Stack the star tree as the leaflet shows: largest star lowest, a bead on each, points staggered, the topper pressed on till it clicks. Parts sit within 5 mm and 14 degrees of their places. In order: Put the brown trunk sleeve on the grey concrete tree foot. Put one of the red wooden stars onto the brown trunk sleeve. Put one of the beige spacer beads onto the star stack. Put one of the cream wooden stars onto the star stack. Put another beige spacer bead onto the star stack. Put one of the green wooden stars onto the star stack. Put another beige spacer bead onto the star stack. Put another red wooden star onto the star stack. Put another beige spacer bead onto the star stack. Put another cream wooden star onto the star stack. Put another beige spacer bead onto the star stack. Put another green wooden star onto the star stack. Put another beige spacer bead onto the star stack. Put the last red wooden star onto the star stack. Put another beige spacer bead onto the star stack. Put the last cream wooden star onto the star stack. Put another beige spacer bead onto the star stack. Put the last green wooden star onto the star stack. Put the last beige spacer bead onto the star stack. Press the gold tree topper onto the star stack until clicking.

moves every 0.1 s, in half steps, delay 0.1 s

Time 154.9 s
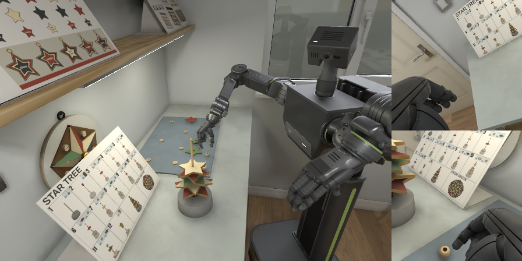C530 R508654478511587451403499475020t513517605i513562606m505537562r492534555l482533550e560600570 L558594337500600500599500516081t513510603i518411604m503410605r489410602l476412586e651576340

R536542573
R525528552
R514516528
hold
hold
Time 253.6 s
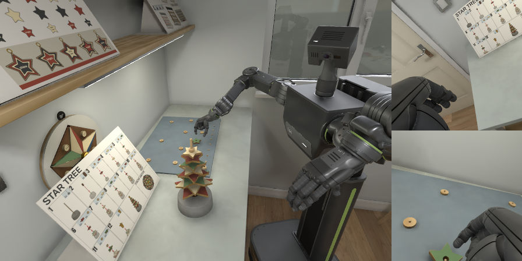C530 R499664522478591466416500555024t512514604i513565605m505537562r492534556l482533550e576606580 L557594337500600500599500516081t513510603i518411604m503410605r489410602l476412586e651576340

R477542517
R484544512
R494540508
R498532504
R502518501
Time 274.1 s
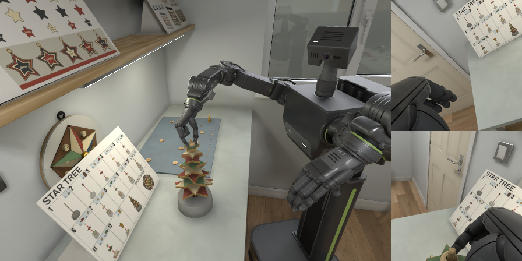C530 R492609415524587457413500451010t513524604i514554606m506538553r491536547l482535543e533580515 L558594337500600500599500516081t513510603i518411604m503410605r489410602l476412586e651576340

Rt500498500i500501500
Rt500498500i500502500
Rt500497500i500503500
Rt500496500i500505500m500499504r500500502l500499503
Rm500498506r500499503
Ri499503500m500498506r500498506l501499505
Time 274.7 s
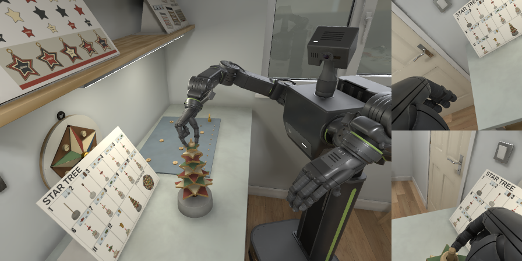C530 R492609415524587457413500451017t513519604i513559606m506537556r491535549l481534545e533580515 L558594337500600500599500516081t513510603i518411604m503410605r489410602l476412586e651576340

Rm499500505r500500504
R503494504m499500504r500500503l500500502e501492498 L503494504
R503484504m500500502r500500502l500500501e501482498 L503484504e499482502
R503466504m500500501l500500501e501466498 L503466504e497466501
R503450504t500499500r500500502e500456496 L504448502e496454500
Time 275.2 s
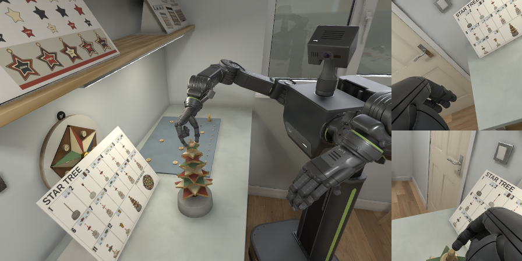C530 R492606415524587457413500451018t513518604i513561606m505536562r491534554l482534549e534577515 L558592337500600500599500516081t513510603i518411604m503410605r489410602l476412586e651573341

R503438504e500448496 L504438502e494448499
R504440502r500500501e500448496 L501440503e496446500
R502444501l500499501e500450496 L501444503e496448498
R502446501e499450497 L501446503e496448498
R501446503e499450497 L503448504e498448499
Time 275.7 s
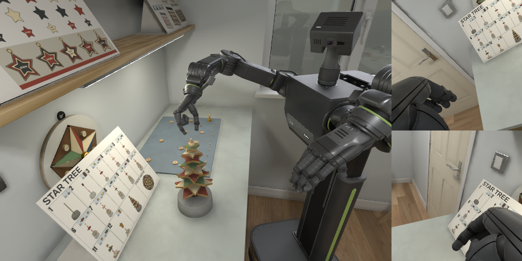C530 R492595415524587457413500451018t513518604i513561606m505536562r491534555l482533550e534568515 L558581337500600500599500516081t513510603i518411604m503410605r489410602l476412586e651564341

R503446504l501500500e499450497 L503448504e498448499
R503448504e499450497 L504448502e498450499
R503454504e498452499 L504454502e499452497
R503468504e498460499 L504466502e501458498
hold
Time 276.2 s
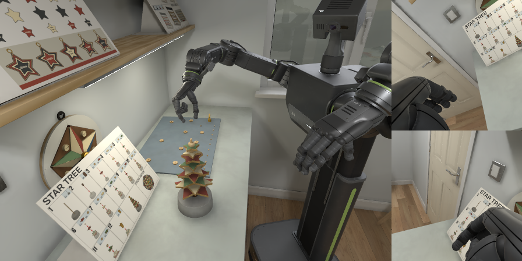C530 R492584415524587457413500451018t513518604i513561606m505536562r491534555l482533550e534555515 L558570337500600500599500516081t513510603i518411604m503410605r489410602l476412586e651552341

L501492503
hold
hold
L503498504
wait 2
Rt500498501i500504501m500500504
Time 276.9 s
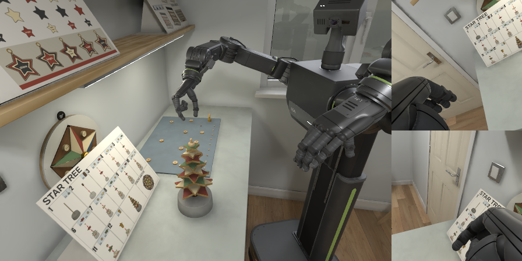C530 R492584415524587457413500451018t513518604i513561606m505536562r491534555l482533550e534554515 L557569337500600500599500516081t513510603i518411604m503410605r489410602l476412586e651551341

Rt499490502i502513502m499502516
Rt500480500i504520500m499518534
Rt500477498i506519498m499546537
Rt500482497i505515497m501545524
Rt500490498m501534508
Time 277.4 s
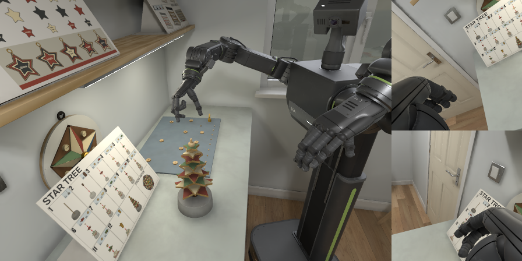C530 R492584415524587457413500451066t513496605i517583606m504566603r491534555l482533550e534554515 L557569337500600500599500516081t513510603i518411604m503410605r489410602l476412586e651551341

Rm501516500
Ri501501500
hold
Rm500501500
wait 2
R506506519t500507501i500498500m500497500
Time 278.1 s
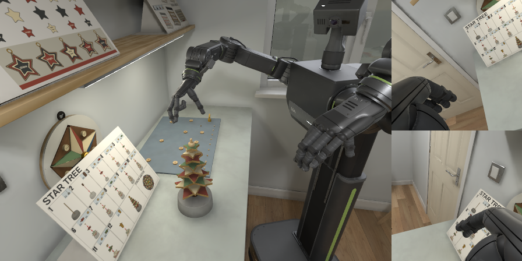C530 R492584415524587457413500451081t513490603i520589604m505590605r491534555l482533550e534554515 L557569337500600500599500516081t513510603i518411604m503410605r489410602l476412586e651551341

R509514539t500513501i500493501m500491500
R513524566501502498500t500516501i500488501m500487500
R517532586503504499500t500513500i500487500m500487500
R521540604504506500500t500513500i500489500m500487500
R524546617506508501500t500514500i500489500m500488500
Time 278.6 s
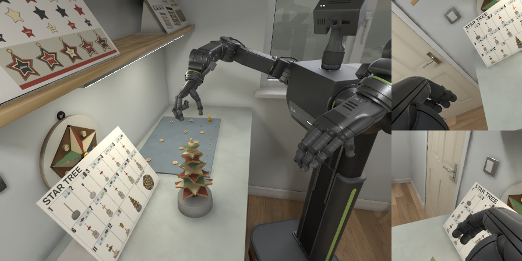C530 R494588426524587457412500452055t513507604i520574605m505575605r491534555l482533550e535555524 L557569337500600500599500516081t513510603i518411604m503410605r489410602l476412586e651551341

R525552627509512500500t500508500i500488500m500488500e537510604
R526554630511514501500t500505500i500489500m500489500e545510603
R527554632512518499500t500503500i500495500m500495500e551514600
R527554632513518500500t500499500i500499500m500501500e555522597
R527554632513518500500t500505499i500497499m500498499r500500499l500500499e559526593
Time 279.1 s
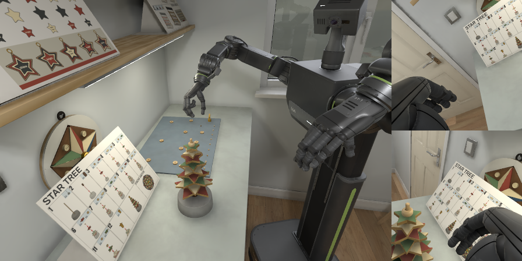C530 R499600453518590460408502462029t513519604i520560605m505560605r491534555l482533550e543558547 L558569337500600500599500516081t513510603i518411604m503410605r489410602l476412586e651551341

R528554631513518500500t500501500i500498500m500498500r500499500l500500501e564530589
R528554631513518500500t500502500m500499500l500500501e570536585
R526554630513518500500t501506499i500497500m500497500r500500499l500500499e575542581
R525554631513518500500t500499500i499500500m500499500r500501500l501500500e579546574
R525554631513518500500t500498500i500501500r500500501l501500500e585550570
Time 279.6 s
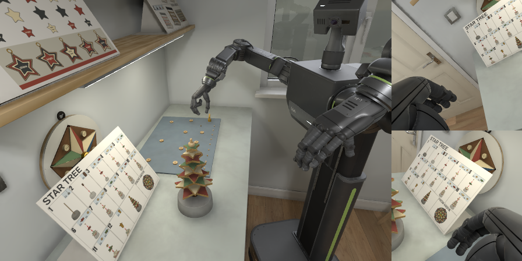C530 R504612483512593466403503476022t513523604i520557605m505558605r492534555l482533550e560567569 L558569337500600500599500516081t513510603i518411604m503410605r489410602l476412586e651551341

R527554632513518500500r500500501l500500501e590552564
R528556631512518502500
R528556631513518500500
R526556630513520500500
R525556631513520500500
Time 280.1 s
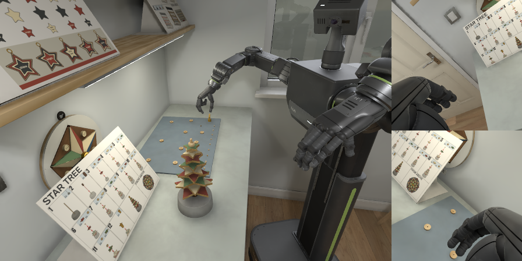C530 R509624511506596473401504490026t513520604i520559605m505558605r492534556l482533550e581579581 L558569337500600500599500516081t513510603i518411604m503410605r489410602l476412586e651551341

R525556631515520501500
R525556631515518501500
R526554630514518503500e593546509
R526554630512518502500e587542503
R526554630512520502500e582538499
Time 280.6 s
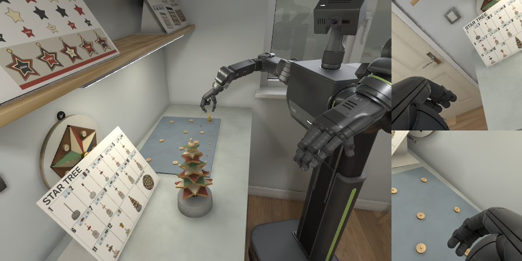C530 R514636538502598481400502504026t513520604i520559605m505558605r492534556l482533550e601589585 L557569337500600500599500516081t513510603i518411604m503410605r489410602l476412586e651551341

R526556630513518500500e573530496
R526556630513518500500e565524494
R526556630511516501500e558518493
R525554627509514500500
R524550620506510501500e531492496
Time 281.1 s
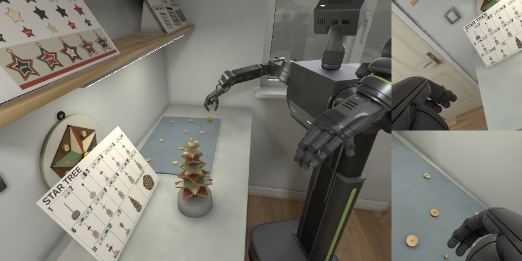C530 R518647564499599488401501515026t513520604i520559605m505558605r492534556l482533550e613594584 L558569337500600500599500516081t513510603i518411604m503410605r489410602l476412586e651551341

R521544609506506501500e516484500
R518536589e508478502
R514528571e501478503
R509516543502502501500e496484503
R504508522
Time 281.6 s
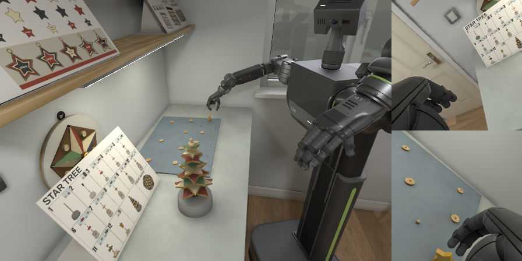C530 R522655584499600491402500518026t513520604i520559605m505558605r492534556l482533550e617591584 L558569337500600500599500516081t513510603i518411604m503410605r489410602l476412586e651551341

hold
hold
R501498498
hold
R496504500
R486512501
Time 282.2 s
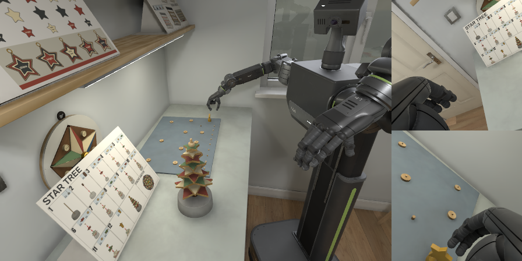C530 R522656585498600491402500519026t513520604i520559605m505558605r492534556l482533550e617590584 L558569337500600500599500516081t513510603i518411604m503410605r489410602l476412586e651551341

R476524503500498500500
R469532504500496500500e452486506
R469538504e443480506
R476542503502496501500e441480505
R486540501e453484502
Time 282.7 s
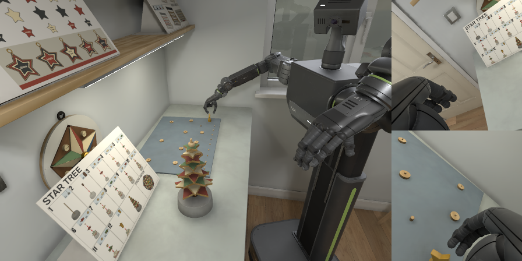C530 R516663586499600491401500517026t513520604i520559605m505558605r492534556l482533550e607587585 L557569337500600500599500516081t513510603i518411604m503410605r489410602l476412586e651550341

R493536501
R500526500500500500500
hold
hold
hold
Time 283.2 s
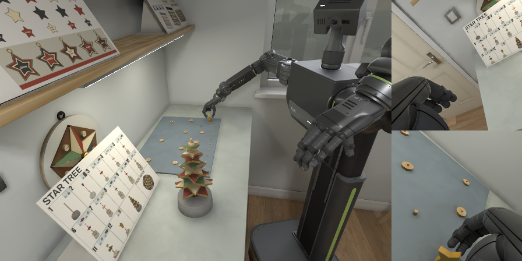C530 R515669586499600491401500516026t513520604i520559605m505558605r492534556l482533550e602586585 L557569337500600500599500516081t513510603i518411604m503410605r489410602l476412586e651551341

hold
hold
hold
R499500497
hold
hold
R501498498
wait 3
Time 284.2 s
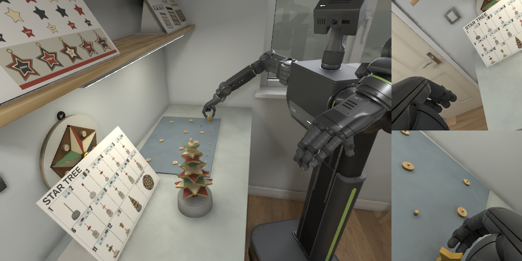C530 R515669586499600491401500516026t513520604i520559605m505558605r492534556l482533550e602586585 L558569337500600500599500516081t513510603i518411604m503410605r489410602l476412586e651551341

R502498501t500504500i500495500m500496500
R504498502
Ri500495500m500496500
R504500502t500503501i500495500m500496501
R502500501t500503501i500495500m500496501
Rt500504500i500494500m500495500
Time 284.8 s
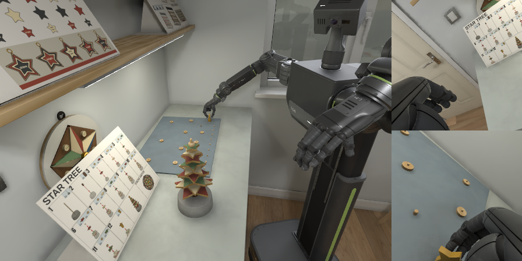C530 R515669586499600491401500516015t513524605i520552606m505552606r492534556l482533550e602586585 L558569337500600500599500516081t513510603i518411604m503410605r489410602l476412586e651551341

Rt500506500i500494500m500494500
Rt500506500i500494500m500494500
Rt500505500i500494500m500494500
Rt500504499i499497499m500498499
Rt501510496i498495497m500496497r500500498l500500498
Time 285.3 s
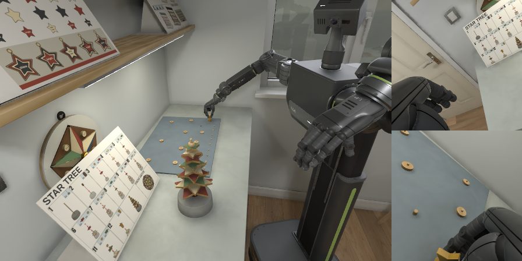C530 R515669586499600491401500516005t513528606i521545606m505546607r492534556l482533550e602586585 L558569337500600500599500516081t513510603i518411604m503410605r489410602l476412586e651551341

R503498499t501516493i498493496m500494495l501500498
R502486501t502517494m499493496r500500497l501500498
R501470498t501515494l501500498
R500448496r500500498
R500432487t502515495r500500498l500500498
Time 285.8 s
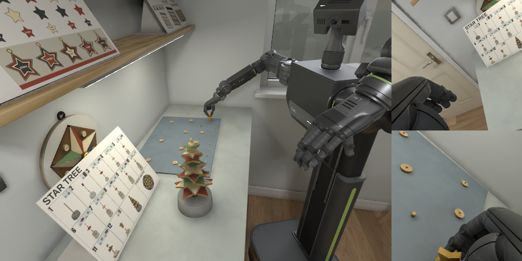C530 R515666586499600491401500516003t513530604i521545605m504546605r492534552l483533548e603586585 L557569337500600500599500516081t513510603i518411604m503410605r489410602l476412586e651551341

R499422472
R498422453r500500498l500500498
R492428430
R488438408i498492497r500500498l500501498
R486444390e487504500
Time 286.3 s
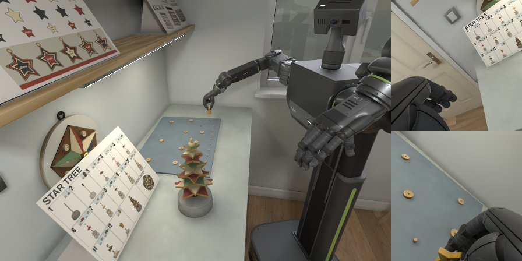C530 R514650577499600492401500516003t513530604i521546605m504546605r492533550l482533545e609585585 L558569337500600500599500516081t513510603i518411604m503410605r489410602l476412586e651551341

R484446381500502500500
R485444376i497492497r500501499l500501499
R486444374
R486446374
R486446374
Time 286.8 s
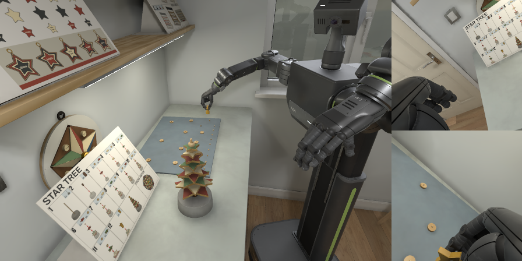C530 R511639552498600492402500518003t513530604i520546606m504546605r492534548l482535543e603584585 L558569337500600500599500516081t513510603i518411604m503410605r489410602l476412586e651551341

R485446376498502499500r500501499
R485446376
R486446374
R486446374
R486446374e387468453
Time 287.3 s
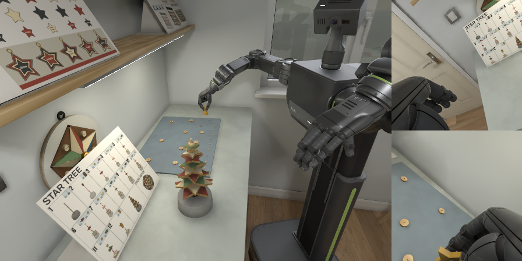C530 R507627525499600492402500519003t513530604i519546606m504546605r492535547l482535543e584582582 L557569337500600500599500516081t513510603i518411604m503410605r489410602l476412586e651551341

R486446374e384454440
R487444375500502500500e389436432
R487444375e398418420
R486444377e408402405
R486444377e424390396
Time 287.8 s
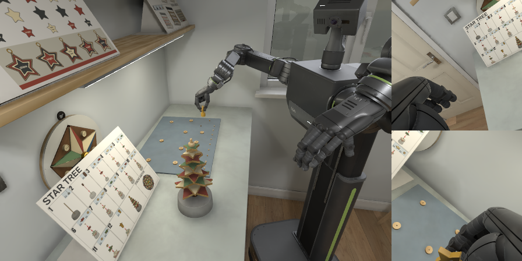C530 R504616498499600491402501519003t513530604i519546606m504546605r492535547l482535543e559572569 L557569337500600500599500516081t513510603i518411604m503410605r489410602l476412586e651551341

R486444377499502502500e440384384
R486444377e456382374
R486444377e473384368
R487444380e489390363
R485444379499502502500t501514494r499501500e497412362
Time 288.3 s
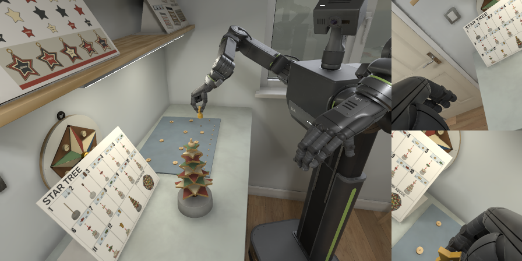C530 R500605471499600492402501520003t513530604i519546606m504546605r492535547l482535543e546547545 L557569337500600500599500516081t513510603i518411604m503410605r489410602l476412586e651551341

R485444379e502430365
R486444377e503450368
R486444377e502470374
R486448377e497488378
R486450377e495506382
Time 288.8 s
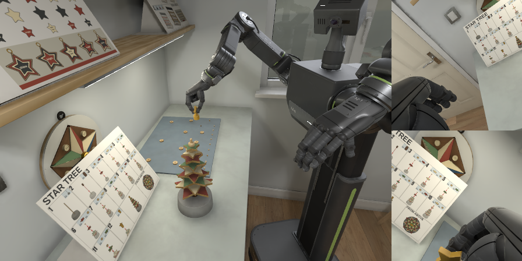C530 R496593444499600492402500522003t513530604i519546606m504546605r491536547l482535543e547532516 L557569337500600500599500516081t513510603i518411604m503410605r489410602l476412586e651551341

R487456384e491520386
R488464391e493530394
R491478407e491538407
R491494423e487546423
R494518447e479550446
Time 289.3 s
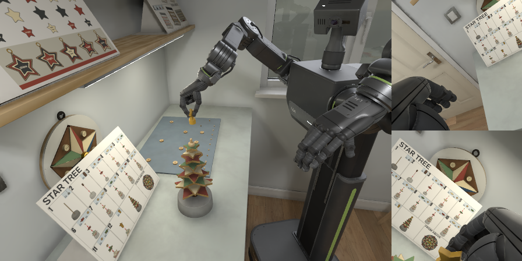C530 R494585420499600492402500521003t513530604i519546606m504546605r491536547l482535543e546536492 L557569337500600500599500516081t513510603i518411604m503410605r489410602l476412586e651551341

R496536466499502502500e479548466
R497544485e480540482
R500540496e481534492
R502528501
hold
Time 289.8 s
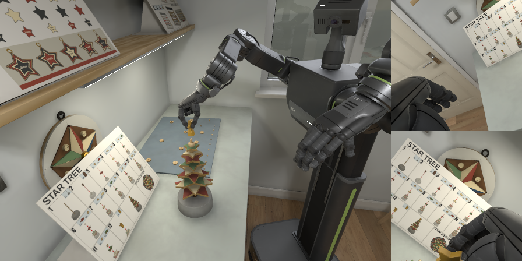C530 R493592414498600492403500522003t513530604i519546606m504546605r491536547l482535543e542545485 L557569337500600500599500516081t513510603i518411604m503410605r489410602l476412586e651550341

hold
hold
R503498504
Rt500514495i499491496
hold
hold
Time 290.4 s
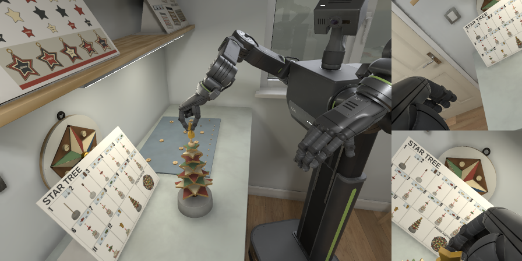C530 R493593414498600492403500522003t512530604i520545605m504546605r491536547l482535543e541546485 L557569337500600500599500516081t513510603i518411604m503410605r489410602l476412586e651551341

R503498506
hold
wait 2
R503498504
Rt502515495
hold
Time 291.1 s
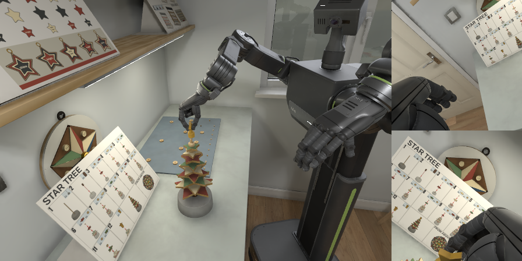C530 R493593414498600492403500522003t511530604i521544605m504546605r491536547l482535543e541546486 L557569337500600500599500516081t513510603i518411604m503410605r489410602l476412586e651551341

R503500504
R503506504501500503500
R503510504502500505500
R501512503
R501512503
